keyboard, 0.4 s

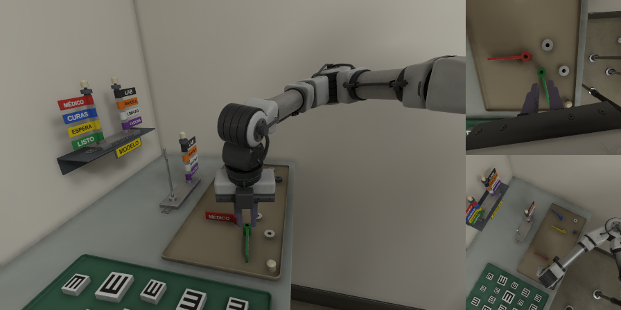R 13 317 398, 1 99 17, 100 0 -7, 18. Camera 381, -2 38 92, 100 5 0

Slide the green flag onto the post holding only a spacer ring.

> f22
